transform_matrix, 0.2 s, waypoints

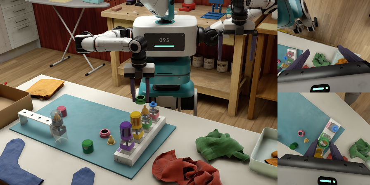R 456 -92 201, -1 -1 -100, -4 100 -1, 50. L 288 333 331, 0 0 -100, 0 100 0, 128. Base. Camera 1699 81 916, -87 -13 -48, -12 99 -5
right matrix: -0.999 -0.035 -0.013 0.456 -0.035 0.999 -0.007 -0.092 0.014 -0.006 -1.000 0.201; gripper: 0.050
left matrix: -1.000 0.000 0.000 0.288 0.000 1.000 0.001 0.333 0.000 0.001 -1.000 0.331; gripper: 0.128
base: 0.000 0.000 0.000

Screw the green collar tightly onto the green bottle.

right matrix: -0.996 -0.090 -0.002 0.469 -0.090 0.996 0.004 -0.075 0.002 0.004 -1.000 0.200; gripper: 0.046
left matrix: -1.000 0.000 0.000 0.288 0.000 1.000 0.000 0.333 0.000 0.000 -1.000 0.331
